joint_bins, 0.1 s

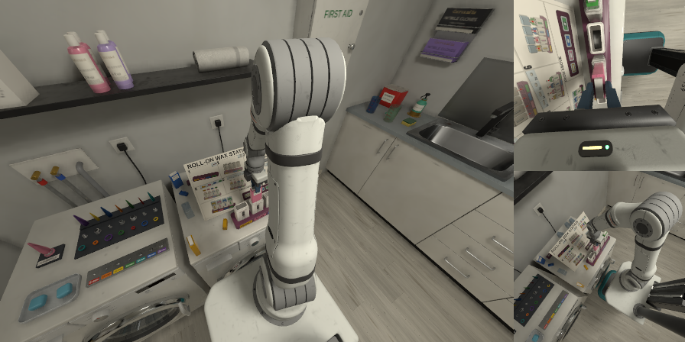R joints 16 12 132 0 36 73, 416 -100 208, 0 -1 -100, -100 -2 0, 21. Torso joints 604. Base. Camera -5 113 787, 62 -32 -71, -46 -89 0

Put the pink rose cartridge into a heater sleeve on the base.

128 134 130 128 121 128 1 128 128 128 128
